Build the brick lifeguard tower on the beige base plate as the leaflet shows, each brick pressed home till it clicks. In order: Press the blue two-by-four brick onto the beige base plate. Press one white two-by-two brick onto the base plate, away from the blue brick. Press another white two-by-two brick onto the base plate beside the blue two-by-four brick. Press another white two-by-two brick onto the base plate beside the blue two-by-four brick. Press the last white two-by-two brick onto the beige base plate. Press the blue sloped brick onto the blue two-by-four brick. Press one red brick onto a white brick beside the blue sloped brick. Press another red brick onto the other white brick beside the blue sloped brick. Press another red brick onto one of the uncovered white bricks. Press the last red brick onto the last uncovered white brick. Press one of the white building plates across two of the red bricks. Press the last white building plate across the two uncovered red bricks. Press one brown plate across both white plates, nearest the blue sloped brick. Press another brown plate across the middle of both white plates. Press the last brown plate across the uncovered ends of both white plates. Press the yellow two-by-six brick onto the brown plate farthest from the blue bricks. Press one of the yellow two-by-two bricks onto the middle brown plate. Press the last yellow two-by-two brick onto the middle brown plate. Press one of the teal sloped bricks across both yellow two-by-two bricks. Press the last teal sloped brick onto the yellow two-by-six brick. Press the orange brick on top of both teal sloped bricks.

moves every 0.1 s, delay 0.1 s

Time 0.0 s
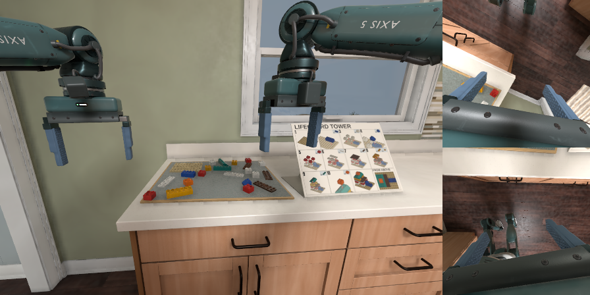C514 R536519330501600500595499532110e587490282 L434526332500600501405500468110e422494261 E481514

hold
R500498500 L500499500
R500495500e500495500 L500495500e500495500
R500489500e500488500 L500489500e500488500
R500484500e501483500 L500483500e500482500
R500479500e500479500 L500479500e500480500
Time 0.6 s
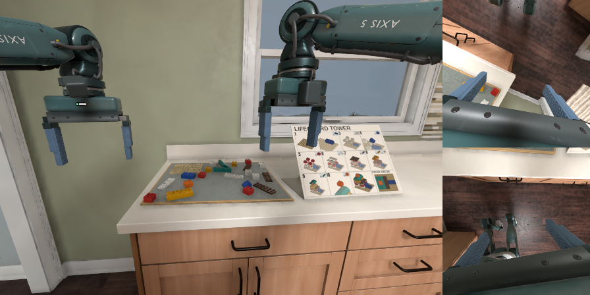C514 R536519330501600500595499532110e587490282 L434526332500600501405500468110e422495261 E481514

R500475500e498478500 L500475500e502479501
R500473500e498477500 L500474500e503479502
R500476500e499478500 L500476500e501479501
R500479500e500479500 L500479500e500479500
R500480500e500479500 L500479500e500479500
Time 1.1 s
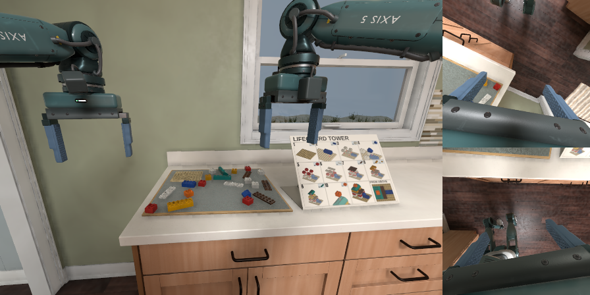C514 R536517330501600500595500532110e586490282 L434525332500600501405500468110e423495261 E481514

R500479500e500479500 L500478500e500479500
R500480500e500479500 L500479500e499479500
R500479500e500479500 L500480500e500479500
R500480500e500479500 L500480500e500479500
R500479500e500479500 L500479500e500479500
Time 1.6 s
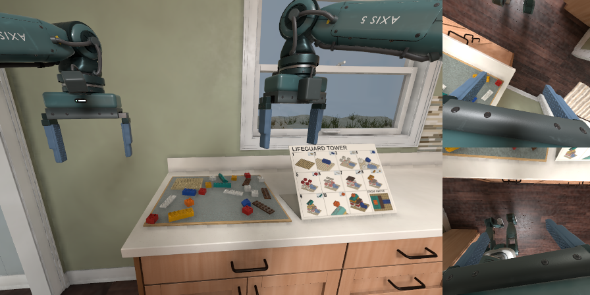C514 R536517330501600500595499532110e586490282 L434525332500600501405500468110e423495261 E481514

R500480500e501479500 L500480500e499479500
R500478500e500479500 L500479500e500479500
R500480500e500480500 L500480500e500479500
R500479500e500479500 L500479500e501479500
R500480500e501479500 L500480500e500479500
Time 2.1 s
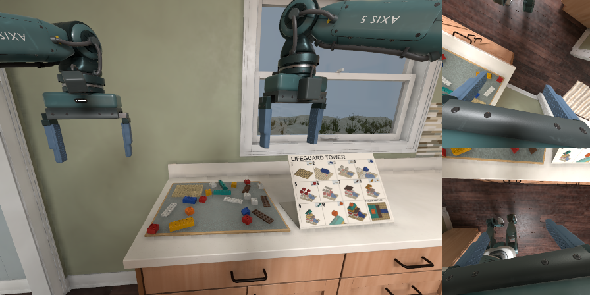C514 R536517330501600500595499532110e586489282 L434525332500600501405500468110e423494261 E481514

R500479500e500479500 L500479500e500479500
R500480500e500479500 L500479500e499479500
R500480500e500479500 L500480500e499479500
R500482500e501480500 L500482500e499479499
R500486500e503482501 L500486500e497480499
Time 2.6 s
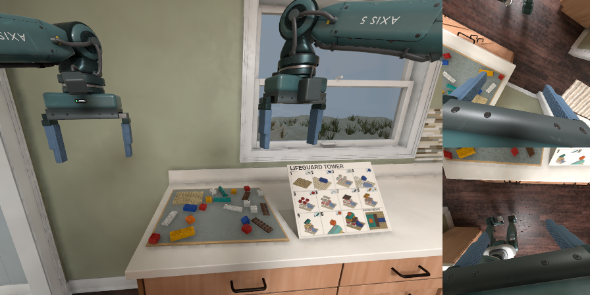C514 R536518330501600500595499532110e586489282 L434525332500600501405500468110e423494261 E481514

R500492500e502489501 L500492500e498487499
hold
hold
hold
hold
B500500499
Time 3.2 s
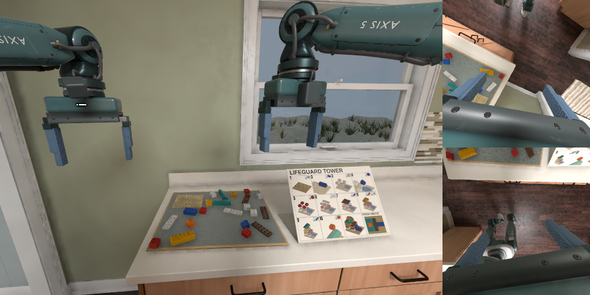C514 R536519330501600500595499532110e587490282 L434526332500600501405500468110e422494261 E481514

B502500494
B506500486
B509500478
B512500470
B515500462
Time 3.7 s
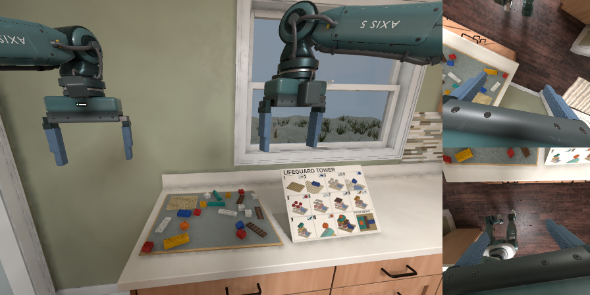C514 R536519330501600500595499532110e586490282 L434526332500600501405500468110e422494259 E481514

B519500454
B521500447
B524499441
B526499435
B528499430
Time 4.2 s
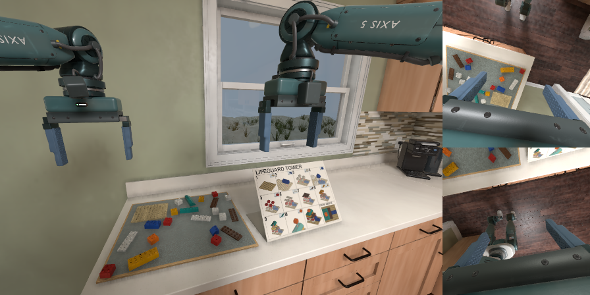C514 R536519330501600500595499532110e586490283 L434526332500600501405500468110e422494258 E481514

B530499425
B531499422
B533499419
B534498416
B534498415
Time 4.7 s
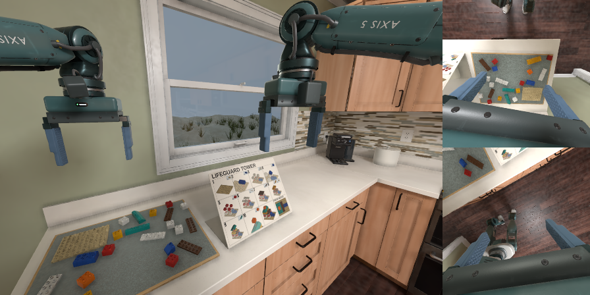C514 R536519330501600500595500532110e587490282 L434526332500600501405500468110e422494261 E481514

B534498414
B534498414
B533498415
B533499417
B532499421
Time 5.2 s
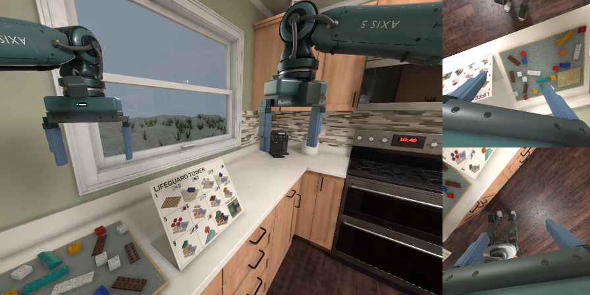C514 R536519330500600500595500532110e587490282 L434526332500600501405500468110e422494261 E481514

B531499424
B529499427
B527499432
B524499438
B522499444
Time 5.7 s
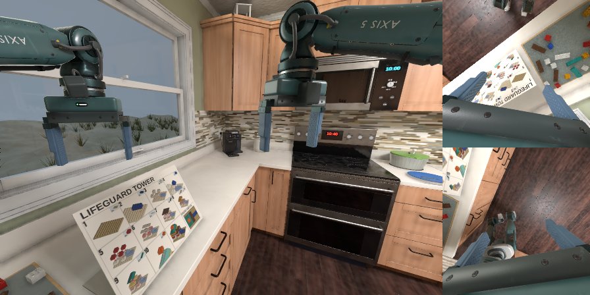C514 R536519330500600500595500532110e587490282 L434526332499600501405500468110e422494261 E481514

B519500451
B517500458
B514500466
B511500474
B507500482
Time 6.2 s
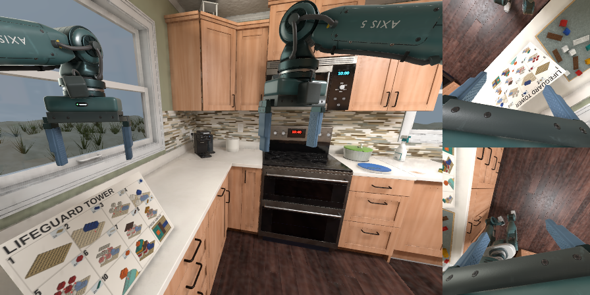C514 R536519330500600500595500532110e587490282 L434526332499600501405500468110e422494261 E481514

B503500491
hold
hold
hold
hold
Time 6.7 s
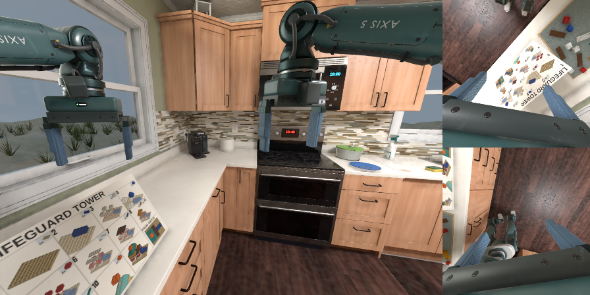C514 R536519330501600500595499532110e587490282 L434526332500600501405500468110e422494261 E481514

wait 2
E502501
E515505
E540512
E572522
E604532
